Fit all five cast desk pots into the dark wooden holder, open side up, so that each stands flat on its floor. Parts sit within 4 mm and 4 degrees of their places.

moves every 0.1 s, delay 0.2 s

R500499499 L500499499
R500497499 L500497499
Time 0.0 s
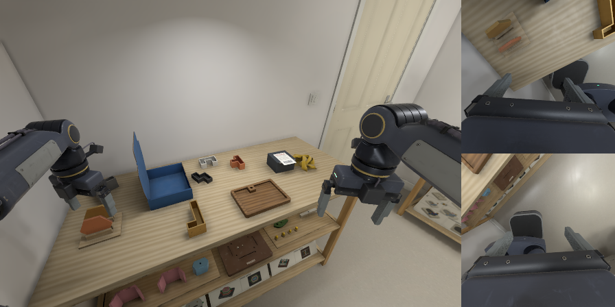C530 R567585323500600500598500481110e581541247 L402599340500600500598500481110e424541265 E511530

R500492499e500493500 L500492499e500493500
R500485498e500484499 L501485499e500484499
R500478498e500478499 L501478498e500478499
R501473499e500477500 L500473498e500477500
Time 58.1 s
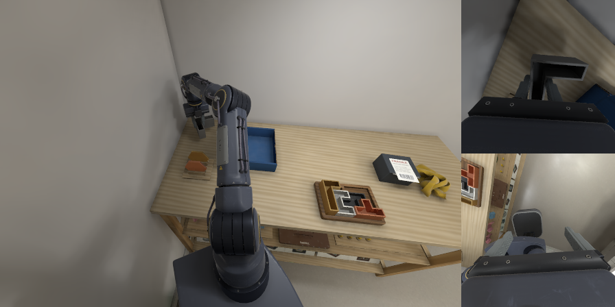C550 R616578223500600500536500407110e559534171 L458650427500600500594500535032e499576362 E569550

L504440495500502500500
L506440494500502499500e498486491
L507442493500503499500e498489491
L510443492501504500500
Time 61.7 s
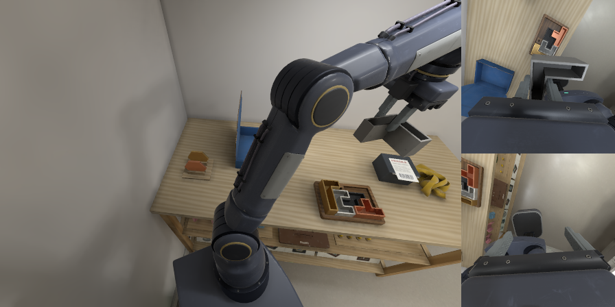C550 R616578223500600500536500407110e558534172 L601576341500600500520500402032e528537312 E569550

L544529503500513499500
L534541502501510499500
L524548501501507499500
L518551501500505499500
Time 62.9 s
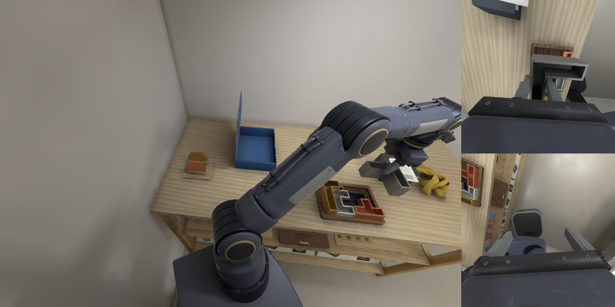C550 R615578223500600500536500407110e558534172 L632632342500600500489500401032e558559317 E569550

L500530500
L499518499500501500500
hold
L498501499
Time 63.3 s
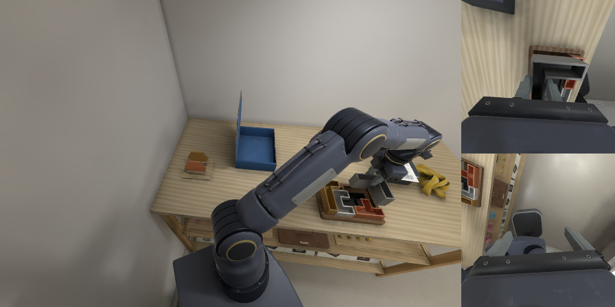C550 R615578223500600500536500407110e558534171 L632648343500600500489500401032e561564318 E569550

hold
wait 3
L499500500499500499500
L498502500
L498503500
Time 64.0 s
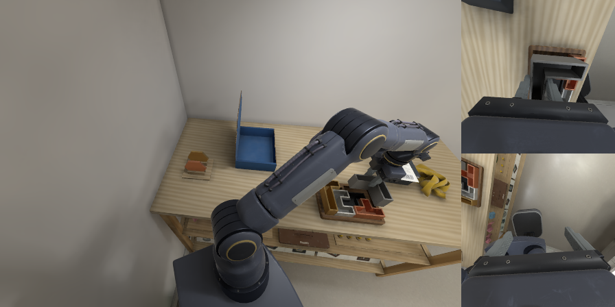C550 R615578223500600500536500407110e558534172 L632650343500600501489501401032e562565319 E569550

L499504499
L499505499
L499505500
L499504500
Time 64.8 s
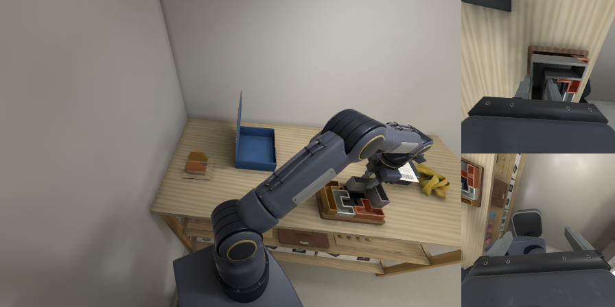C550 R615578223500600500536500407110e558534172 L632654343501600500489500401032e562566319 E569550

L499504500
L499505500
L499505500
L499505499
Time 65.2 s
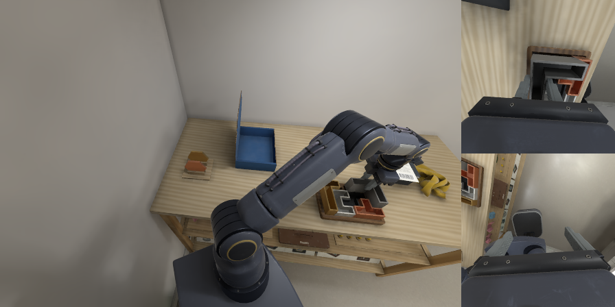C550 R615578223500600500536500407110e558534172 L632657343501600500489500401032e563567320 E569550

L499504500
L499504500
L499504500
L499505499
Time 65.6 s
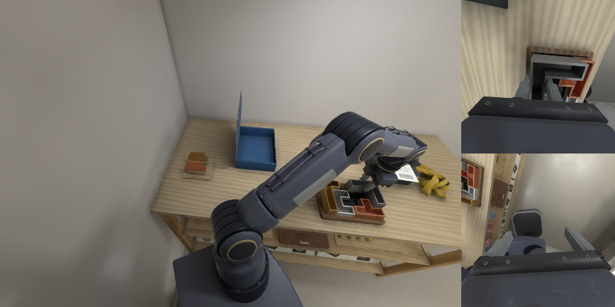C550 R615578223500600500536500407110e558534172 L632659343501600500489500401032e564568320 E569550

L499505499
L499505500
L499503500
hold
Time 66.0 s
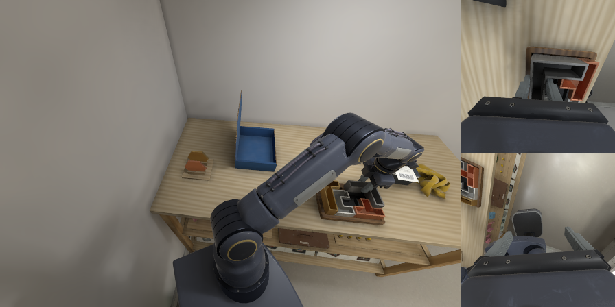C550 R615578223500600500536500407110e558534172 L632662343501600500489500401032e564569320 E569550

hold
L499499500
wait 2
L499499500500500500500
hold
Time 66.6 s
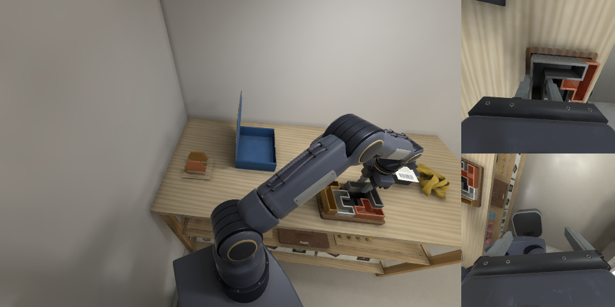C550 R616578223500600500536500407110e558534172 L632662343500600500489500401032e565570320 E569550

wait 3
L499499499500500500515
L499500499
L499501499
L499501500500500499500
L499500500
hold
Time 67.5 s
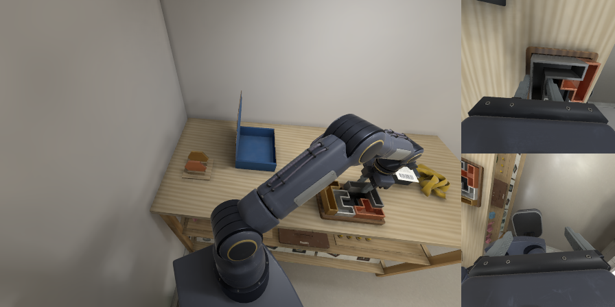C550 R615578223500600500536500407110e558534172 L632662343500600500489500401033e565570320 E569550

hold
hold
L499489500
L497478499500500500540
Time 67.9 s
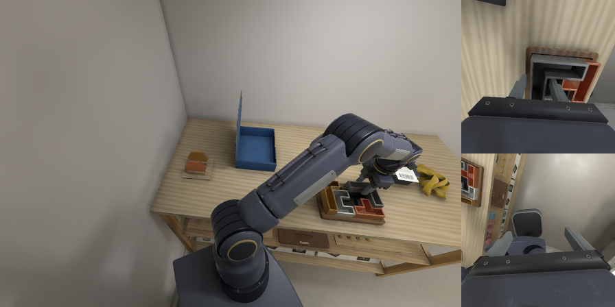C550 R615578223500600500536500407110e558534172 L632663343501600500489500401047e564570320 E569550

L487465494500500500540
L474459489500500500540
L463460484500500500540
L458464482500500500540
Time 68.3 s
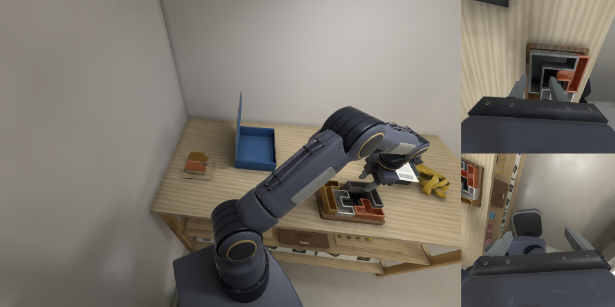C550 R615578223499600500536500407110e558534171 L630655342501600500489500401047e561564319 E569550

L462473483500500501540
L472480488500500501530
L484489493
hold
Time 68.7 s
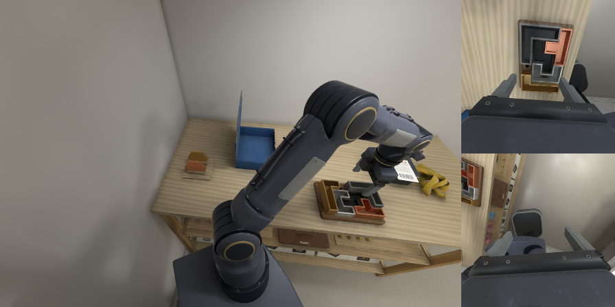C550 R616578223499600500536500407110e558534172 L614640335501600500489500401097e546548316 E569550

L498500500
hold
hold
hold
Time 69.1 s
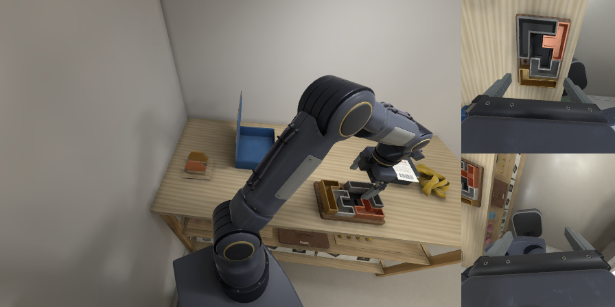C550 R616578223499600500536500407110e558534172 L611638334501600500489500401110e542546315 E569550

hold
hold
hold
hold
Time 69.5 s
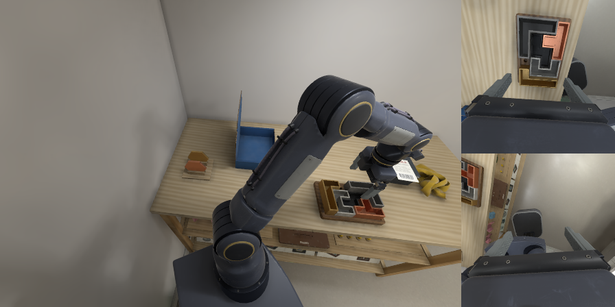C550 R616578223500600500536500407110e558534172 L611638334501600500489500401110e542546316 E569550

hold
hold
hold
hold
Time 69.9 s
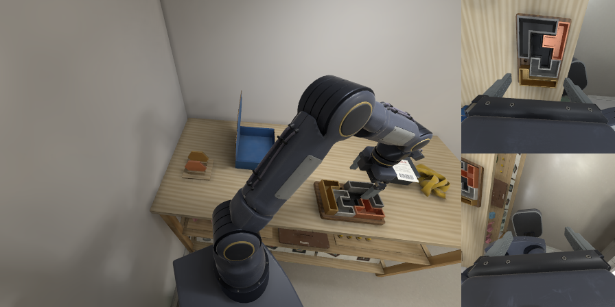C550 R616578223500600500536500407110e558534172 L611638334501600500489500401110e542546316 E569550

done
